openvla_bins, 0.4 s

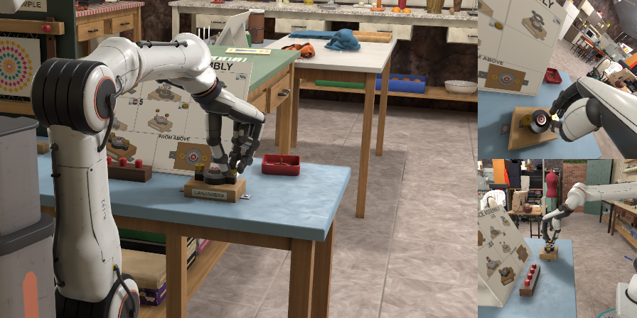R -18 12 1567, 1 95 32, 74 -23 63, 11, tips 19 51 176, 34 81 177, 9 85 179, -15 61 79, -31 59 72. Base. Camera 1334, 3 -96 -29

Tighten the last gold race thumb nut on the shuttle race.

128 126 128 128 173 140 0 127 128 128 128 128 128 128 128 128 128 128 128 128 128 128 128 128 128
